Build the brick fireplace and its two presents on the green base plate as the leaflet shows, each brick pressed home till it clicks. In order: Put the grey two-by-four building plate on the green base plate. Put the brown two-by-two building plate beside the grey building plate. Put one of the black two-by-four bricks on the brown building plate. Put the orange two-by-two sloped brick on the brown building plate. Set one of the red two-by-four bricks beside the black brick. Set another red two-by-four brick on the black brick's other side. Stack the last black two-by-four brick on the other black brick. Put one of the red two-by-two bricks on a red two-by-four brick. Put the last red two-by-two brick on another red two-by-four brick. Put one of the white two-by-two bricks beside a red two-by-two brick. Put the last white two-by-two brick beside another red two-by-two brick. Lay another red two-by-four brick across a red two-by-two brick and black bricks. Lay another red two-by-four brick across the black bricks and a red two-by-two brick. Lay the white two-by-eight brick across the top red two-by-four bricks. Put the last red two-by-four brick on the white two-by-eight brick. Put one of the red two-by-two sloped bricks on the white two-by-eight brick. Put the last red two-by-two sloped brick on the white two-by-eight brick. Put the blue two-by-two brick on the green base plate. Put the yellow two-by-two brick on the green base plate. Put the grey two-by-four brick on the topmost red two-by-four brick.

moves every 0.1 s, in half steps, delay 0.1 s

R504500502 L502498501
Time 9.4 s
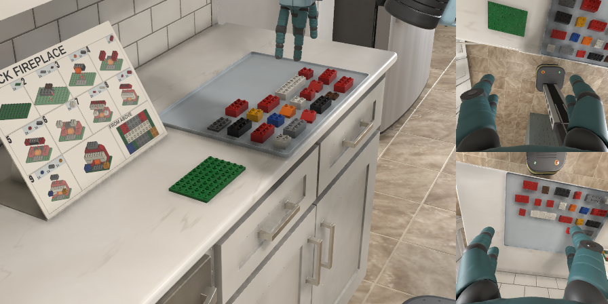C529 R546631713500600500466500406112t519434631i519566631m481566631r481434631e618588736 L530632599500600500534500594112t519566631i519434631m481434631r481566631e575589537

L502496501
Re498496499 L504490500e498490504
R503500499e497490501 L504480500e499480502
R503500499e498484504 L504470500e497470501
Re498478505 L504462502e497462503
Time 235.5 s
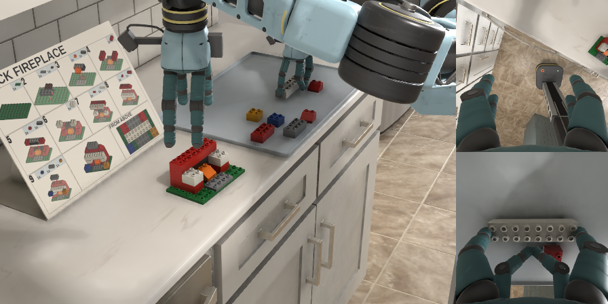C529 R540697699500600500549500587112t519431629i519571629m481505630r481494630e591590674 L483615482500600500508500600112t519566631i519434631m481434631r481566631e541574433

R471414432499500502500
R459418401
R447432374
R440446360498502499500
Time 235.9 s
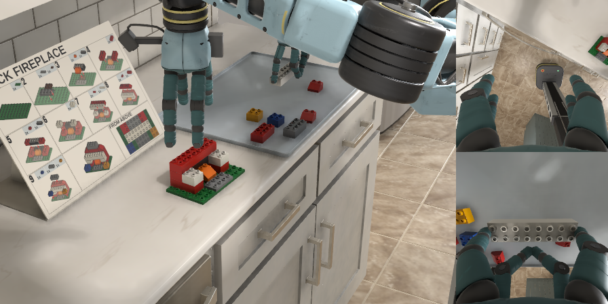C529 R535684687499600500549500587112t519431629i519571629m481505630r481494630e592580672 L483615482500600500508500600112t519566631i519434631m481434631r481566631e541574433

R436460353
R435468351498504499500
R437476352
R437480352499504502500
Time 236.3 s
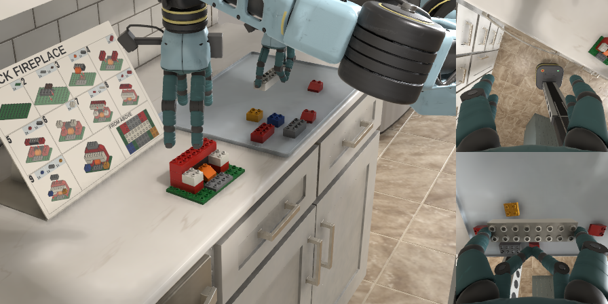C529 R524677662500600500550500587112t519431629i519571629m481505630r481494630e591583673 L483616481500600500508500600112t519566631i519434631m481434631r481566631e541574434

R435484351e445654491
R436488349499504502500e427664472
R432490347
R432492347499502502500
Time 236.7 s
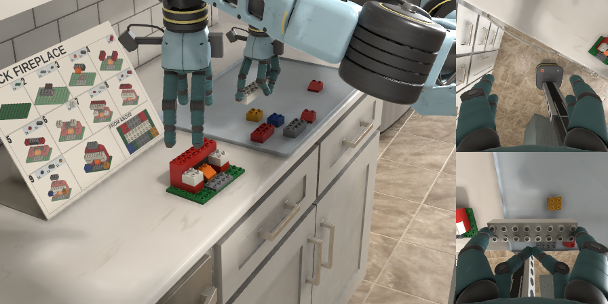C529 R513675637500600500552500586112t519431629i519571629m481505630r481494630e583607672 L483615482500600500508500600112t519566631i519434631m481434631r481566631e541574433

R434494348499502502500
R437496347499502502500
R438500348499502502500
R440504353
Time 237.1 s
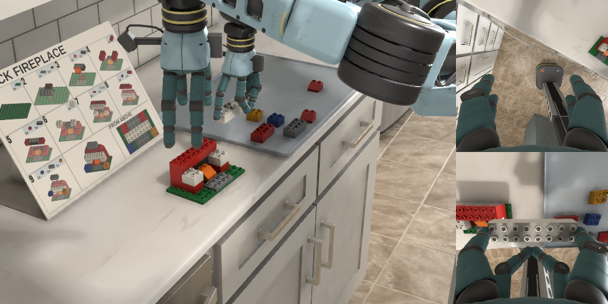C529 R501674611500600500553500585112t519431629i519571629m481505630r481494630e564627660 L483616481500600500508500600112t519566631i519434631m481434631r481566631e541574433

R444510366499502502500
R451514384
R462522409
R473528433
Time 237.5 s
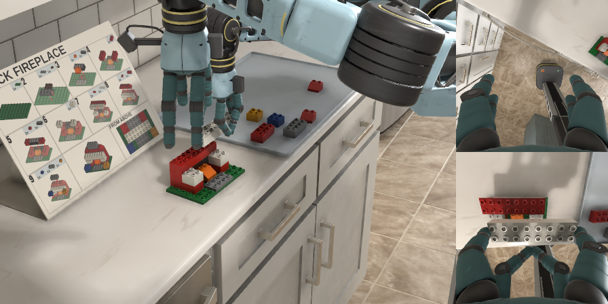C529 R491676589500600500554500584112t519431629i519571629m481505630r481494630e547634642 L483616481500600500508500600112t519566631i519434631m481434631r481566631e541574433

R487530461
R495526482
R502518496t500516505i500471508
hold
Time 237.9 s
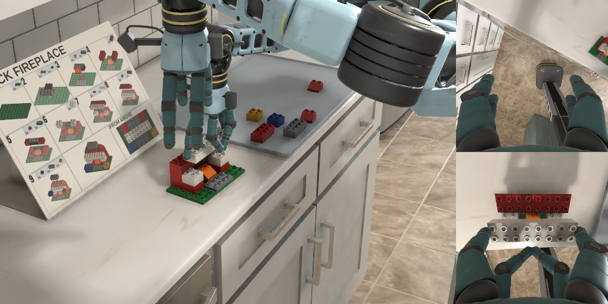C529 R488680582500600500554500584112t519431629i519571629m481505630r481494630e543636635 L483616481500600500508500600112t519566631i519434631m481434631r481566631e541574433

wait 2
R501500503
hold
R500502504t500524506i500458507m500475484r500525484
R499506506500502500500t500535507i500443505m500466474r500534474
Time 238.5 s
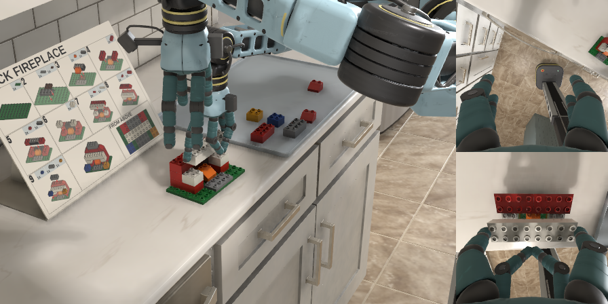C529 R488681582499600499554501584112t519431629i519571629m481505630r481494630e543636635 L483616481500600500508500600112t519566631i519434631m481434631r481566631e541574433

R499514506i500442504m500466473r500534473
R500526504t500535506i500442504r500534473
R501530503
R502526501
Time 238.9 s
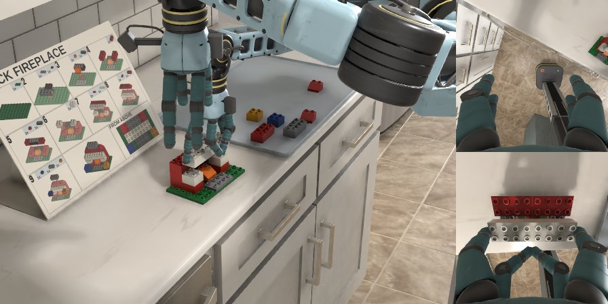C529 R487684583500600499555501584112t519432630i519570629m481505630r481495630e544637635 L483616481500600500508500600112t519566631i519434631m481434631r481566631e541574433

R502518501
hold
hold
hold
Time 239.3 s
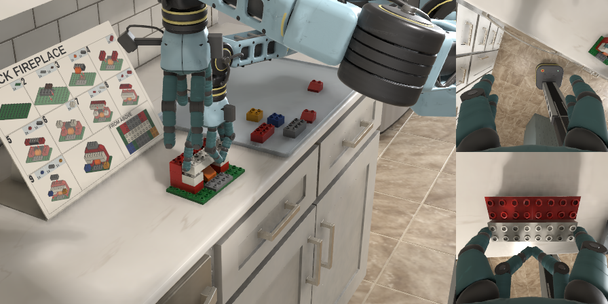C529 R487687583500600499555501584112t519432630i519570629m481505630r481495630e544637634 L483616481500600500508500600112t519566631i519434631m481434631r481566631e541574433

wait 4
R503500503e504504495
hold
hold
hold
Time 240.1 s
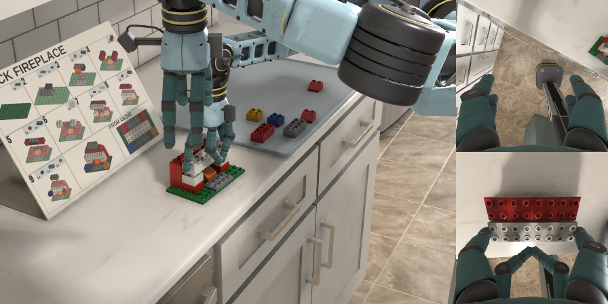C529 R487688583500600499555501584112t519432630i519570629m481505630r481495630e545638634 L483616481500600500508500600112t519566631i519434631m481434631r481566631e541574433

hold
hold
hold
R504498502
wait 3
R501500503
R499500502501500503500
R499502502
R502504501
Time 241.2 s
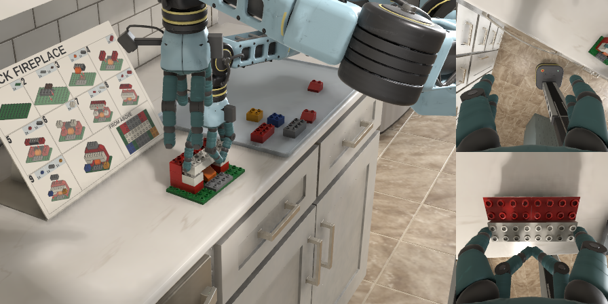C529 R487688583499600500555501584112t519432630i519570629m481505630r481495630e545638634 L483616481500600500508500600112t519566631i519434631m481434631r481566631e541574433

R504504502502500501500
hold
R505500504
hold
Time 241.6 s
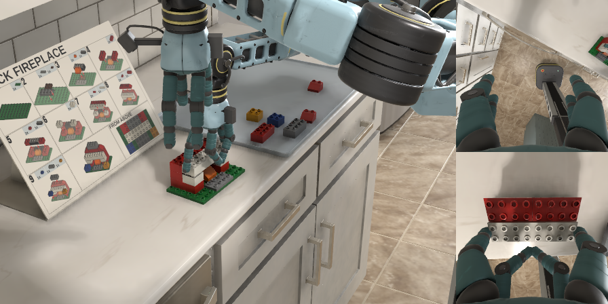C529 R487688583499600501555500584112t519432630i519570629m481505630r481495630e545638634 L483616481500600500508500600112t519566631i519434631m481434631r481566631e541574433

R504500502
R502500496i500441504
R497500497
R496500500
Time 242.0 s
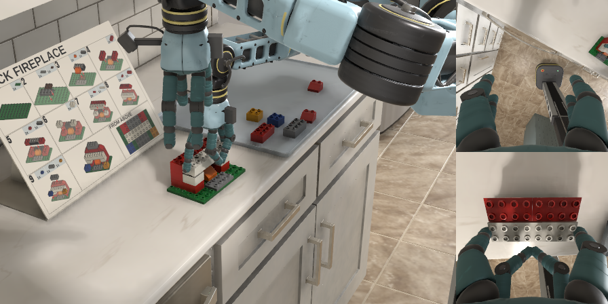C529 R487688583499600501555500584112t519432630i519570629m481505630r481495630e545638634 L483616481500600500508500600112t519566631i519434631m481434631r481566631e541574433

R498502504
R504506506
R505518504
R505532502
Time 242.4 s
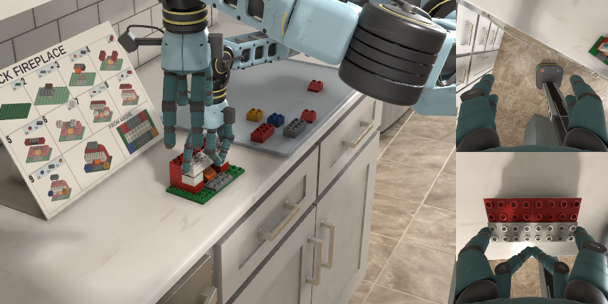C529 R487688583498600501555500584112t519432629i519570629m481505630r481495630e545638634 L483616481500600500508500600112t519566631i519434631m481434631r481566631e541574433

R504532502
R503526503t500537506i500444504
R503510503
R503500503
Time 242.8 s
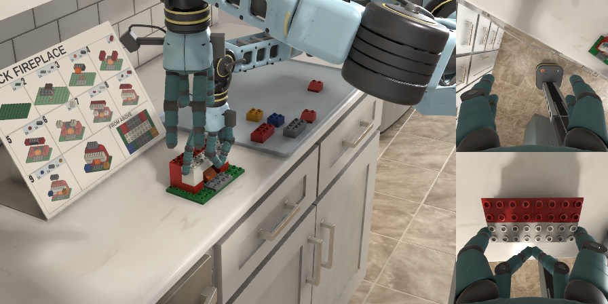C529 R487690583497600502555500584112t519432629i519571629m481505630r481495630e545638633 L483615481500600500508500600112t519566631i519434631m481434631r481566631e541573433

R505498504
hold
hold
hold
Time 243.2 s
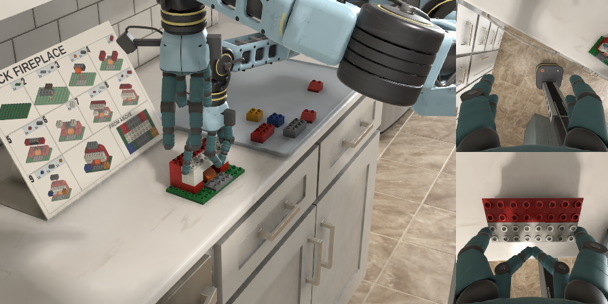C529 R487689583498600501555500584112t519432629i519571629m481505630r481495630e545638634 L482616481501600500508500600112t519566631i519434631m481434631r481566631e541574433

hold
hold
hold
Rt500488495i500498501
Rt500481490i500511494
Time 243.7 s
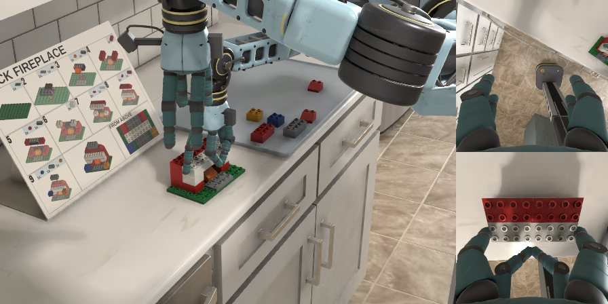C529 R487689583499600501555500584112t519431629i519571629m481505630r481495630e545638634 L483616481500600500508500600112t519566631i519434631m481434631r481566631e541574433

R502500501t500478487i500514492
Ri500515491
Rt500503502i500502499
Rt500511507i500495503
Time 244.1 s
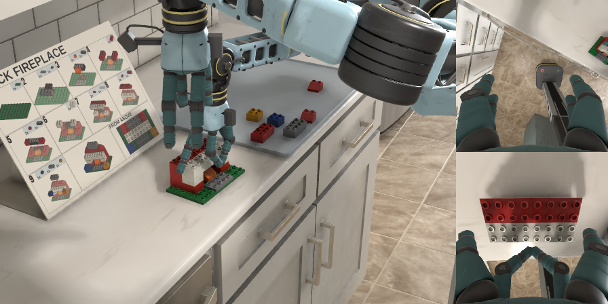C529 R487689583499600501555500584112t519410617i519583622m481505630r481495630e545638634 L483616481500600500508500600112t519566631i519434631m481434631r481566631e541574433

Rt500512508i500493505
Rt500508504i500494503
Rt500504502i500497502
Rt500502501
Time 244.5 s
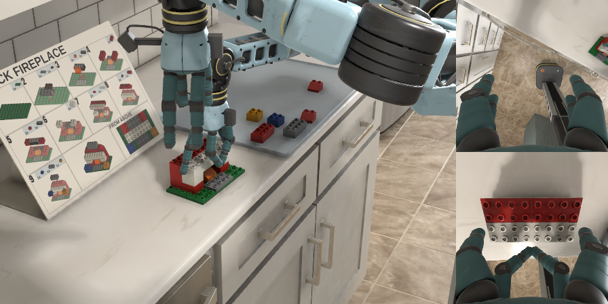C529 R487689583499600501555500584112t519424626i519576626m481505630r481495630e545638634 L483616481500600500508500600112t519566631i519434631m481434631r481566631e541574433

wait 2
R502488501
R504474502
R503450503500502500500
R505434509500504500500
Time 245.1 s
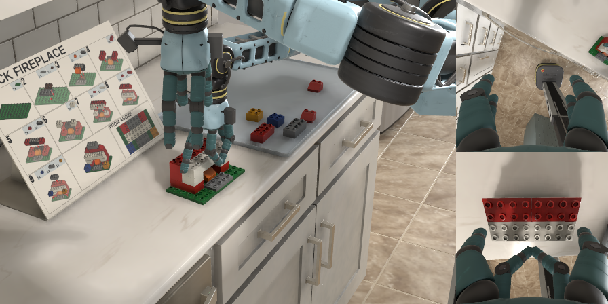C529 R487688583498600501555500584112t519425626i519576627m481505630r481495630e545638634 L483616481500600500508500600112t519566631i519434631m481434631r481566631e541574433

R517432530500516500500e499476532
R531442558500534500500e517476556
R547460586499560497500
R558476607499582497500
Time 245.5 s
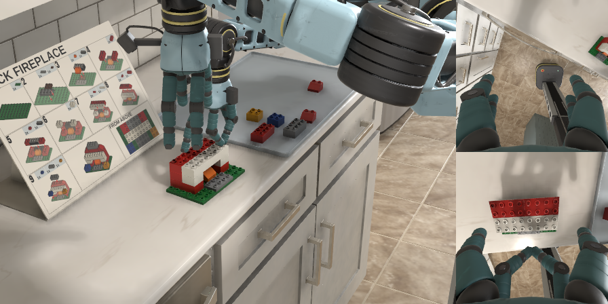C529 R489677587498600501561501579112t519425626i519576627m481505630r481495630e545634639 L483616481501600500508500600112t519566631i519434631m481434631r481566631e541574433

R562490613499596497500
R561498610499602497500
R559506605499604497500
R559512605499604497500
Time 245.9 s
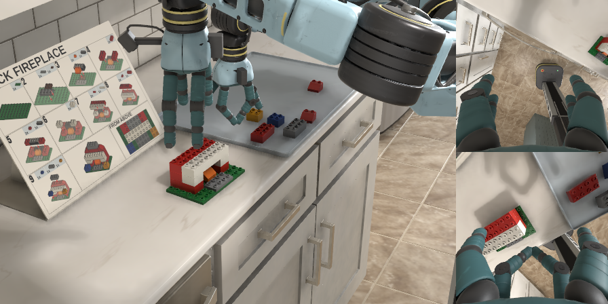C529 R498674605498600500592501538112t519425626i519576627m481505630r481495630e557633653 L483615481500600500508500600112t519566631i519434631m481434631r481566631e541574433

R560522607499602497500
R561532610499596497500e593460552
R555546599501578498500
R546558584501560498500
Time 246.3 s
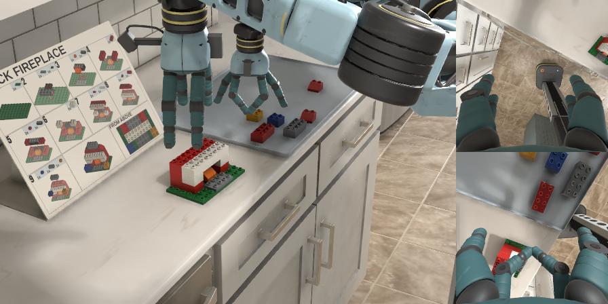C529 R508678623499600499598500479112t519425626i519576627m481505630r481495630e574627663 L483616481500600500508500600112t519566631i519434631m481434631r481566631e541574433

R533564558503536499500
R521562536503520499500
R511548516
R507534505500504500500
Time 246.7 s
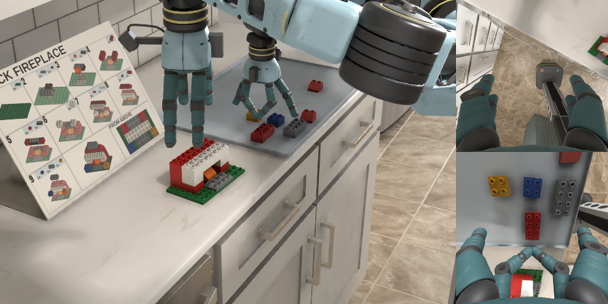C529 R514688634500600500588500453112t519425626i519576627m481505630r481495630e583623667 L483615481500600500508500600112t519566631i519434631m481434631r481566631e541574433

R504518500
hold
hold
hold
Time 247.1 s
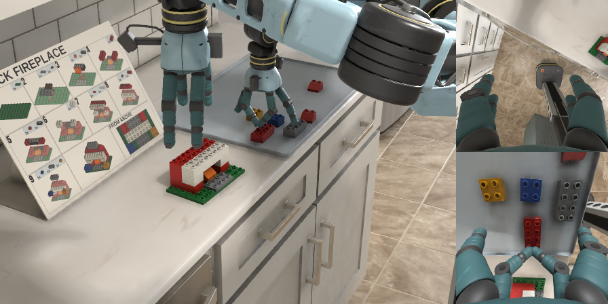C529 R515692635500600500587500451112t519425626i519576627m481505630r481495630e584624667 L483616481500600500508500600112t519566631i519434631m481434631r481566631e541574433

hold
hold
hold
R501498498
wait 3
Rt500512504i500484504m500481486r500519486
Rt500521504i500478504m500519500r500481500
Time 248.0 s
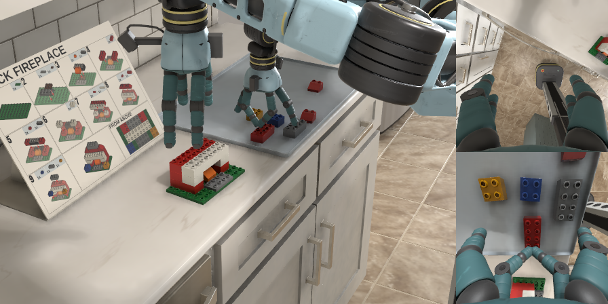C529 R515692635500600500587500451112t519425626i519576627m481505630r481495630e583624667 L483615481500600500508500600112t519566631i519434631m481434631r481566631e541574433

Rt500520504m500531501r500470501
Rt500515501i500486501r500471502
Rt500513500i500487500
Rt500512500i500487500m500508500r500492500
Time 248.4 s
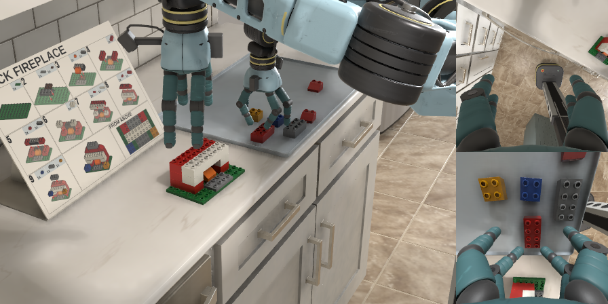C529 R515692635500600500587500451092t519446631i519555631m481527631r481473631e583624667 L483615481500600500508500600112t519566631i519434631m481434631r481566631e541574433

Rt500513500i500488500m500502500
Rt500513500i500488500
Rt500503500i500496500m500495499r500505499
Rt500510499i500482498m500481496r500519496
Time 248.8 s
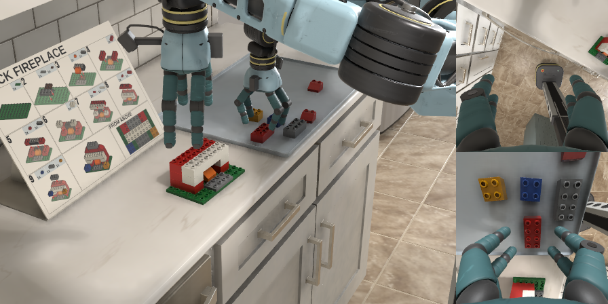C529 R515692635500600500587500451059t519464631i519539631m481534631r481466631e583624667 L483616481500600500508500600112t519566631i519434631m481434631r481566631e541574433

Rt500503500i500495500m500499500r500501500
Rt500512499i500484498m500489498r500512498
Rt500499501i500503501m500509502r500491502
hold
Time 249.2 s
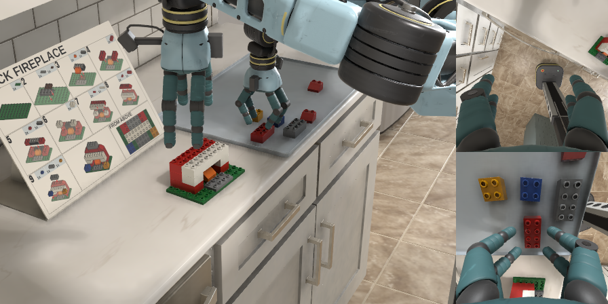C529 R515692635500600500587500451044t519469631i519530630m481526630r481474630e583624667 L483615481500600500508500600112t519566631i519434631m481434631r481566631e541574433

hold
Ri500503500
hold
hold
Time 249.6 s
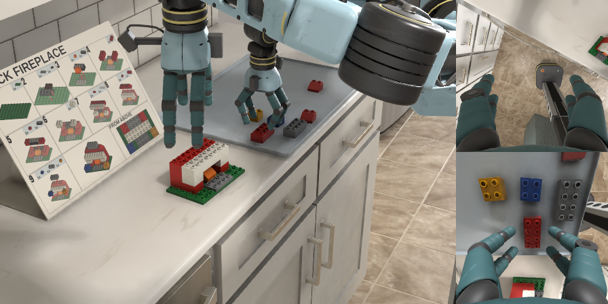C529 R515692635500600500587500451050t519467631i519533631m481532631r481467631e583624667 L483616481500600500508500600112t519566631i519434631m481434631r481566631e541574433

R502514501t500505500i500495500m500495500r500505500
R504528502
R504536500t500506500i500495500m500495500r500505500
R503532499t500506500i500495500m500495500r500505500
R503522499t500506500i500495500m500494500r500505500
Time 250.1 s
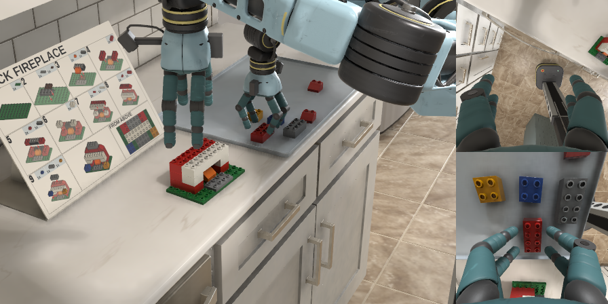C529 R515696635500600500587500451041t519472632i519529631m481529631r481471631e583625666 L483615481500600500508500600112t519566631i519434631m481434631r481566631e541574433

Rt500506500i500495500r500506500
Rt500506500i500495500m500494500r500506500
Rt500506500i500495500m500494500r500506500
Rt500502500i500499500m500499500r500501500
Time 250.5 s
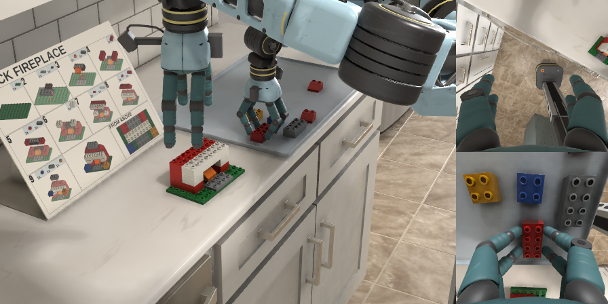C529 R515699635500600500587500451029t519478632i519524631m481523631r481477631e583627665 L483616481500600500508500600112t519566631i519434631m481434631r481566631e541574433

Rt500506498i500492498m500492498r500508498
Rt500510496i500485495m500485495r500515495
Rt500513495i500480493m500480493r500519493
Ri500480493m500480492
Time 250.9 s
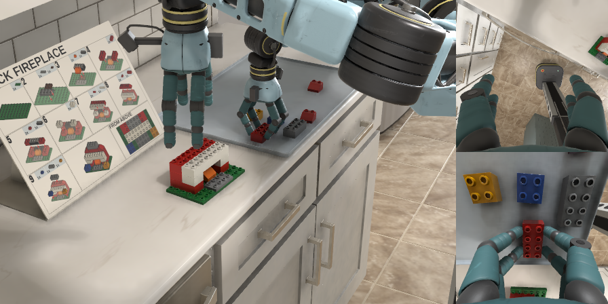C529 R515699635500600500587500451027t519480631i519524631m481522632r481479631e583627665 L483616481500600500508500600112t519566631i519434631m481434631r481566631e541574433

hold
Rm500481493
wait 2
R503490499
R501476498
R498450495
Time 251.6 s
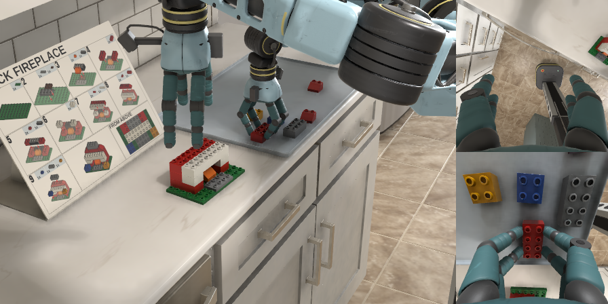C529 R515699635500600500587500451026t519481631i519523631m481522631r481479631e583627665 L483616481500600500508500600112t519566631i519434631m481434631r481566631e541574433

R490428487
R473414466
R453410444
R432420417500502500500
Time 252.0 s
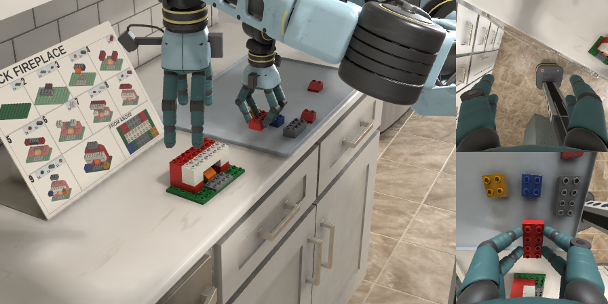C529 R512686632500600500587500451026t519481631i519523631m481522631r481479631e579626665 L483615481500600500508500600112t519566631i519434631m481434631r481566631e541574433

R417436402
R409456390498504499500
R406470386e375524416
R408482387500504500500e382506415
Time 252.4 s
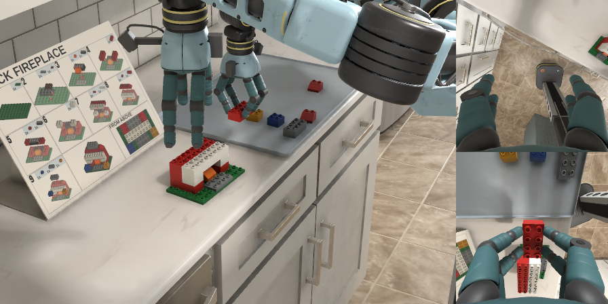C529 R498676616501600499586499450026t519481631i519523631m481522631r481479631e560635653 L483616481500600500508500600112t519566631i519434631m481434631r481566631e541574433

R412490393e391486421
R422500404e410484423
R432508417499502502500
R449520438
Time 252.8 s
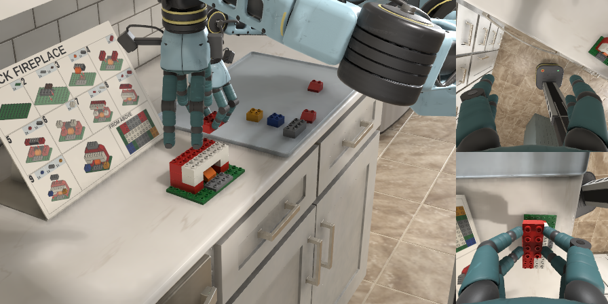C529 R484675600502600500586499449026t519481631i519523631m481522631r481479631e546633642 L483616481500600500508500600112t519566631i519434631m481434631r481566631e541574433

R463530455
R480530476
R493526490
hold
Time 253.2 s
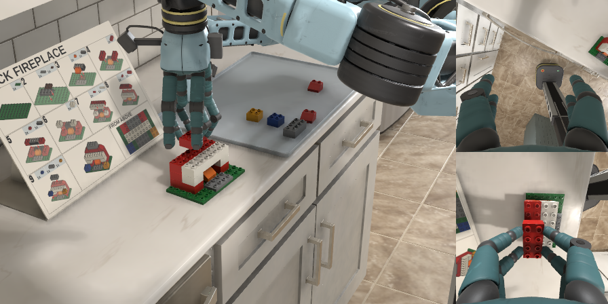C529 R476679590502600500585498448026t519481631i519523631m481522631r481479631e539632633 L483616481500600500508500600112t519566631i519434631m481434631r481566631e541574433

R504508502
hold
hold
hold
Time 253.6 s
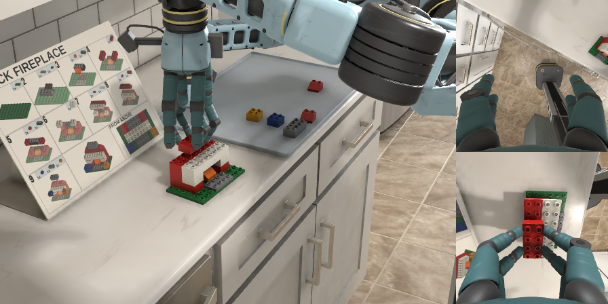C529 R476681590501600499585499448026t519481631i519523631m481522631r481479631e539633633 L483616481500600500508500600112t519566631i519434631m481434631r481566631e541574433

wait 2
R503500503
hold
R503500503
hold
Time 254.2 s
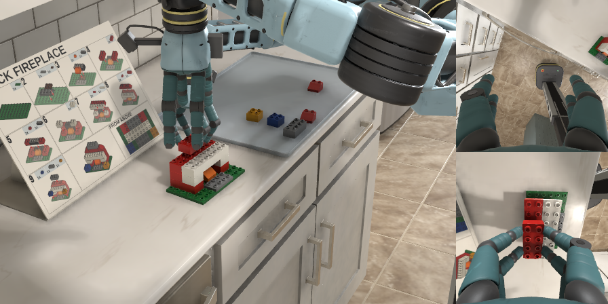C529 R476681590501600499585499448026t519481631i519523631m481522631r481479631e540633633 L483616481500600500508500600112t519566631i519434631m481434631r481566631e541574433

hold
R504502502t500514495i500476491m500477491r500522491
R502504501t500522490i500465482m500465482r500533483
R502506501t500526487i500460477m500461477r500538478
R502504501
Rm500461477
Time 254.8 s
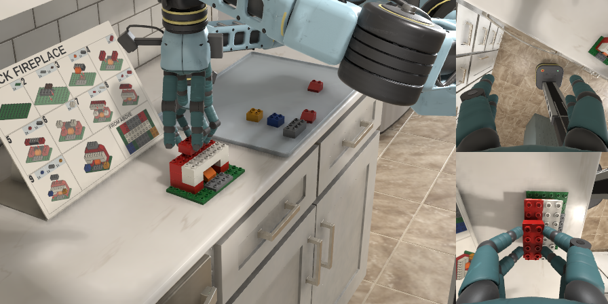C529 R476682590501600499585499448025t519481631i519522631m481521631r481480631e540633633 L483616481500600500508500600112t519566631i519434631m481434631r481566631e541574433

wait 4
R502500501
R503502499
R503504499499500502500
R503506499
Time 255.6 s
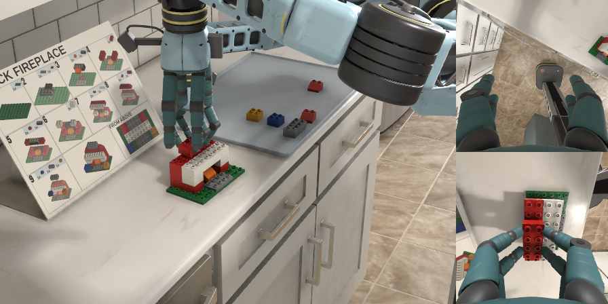C529 R476683590501600499585499448025t519482631i519522631m481521631r481480631e540634633 L483616481500600500508500600112t519566631i519434631m481434631r481566631e541574433

hold
R504502500
hold
R505500498
R500500500
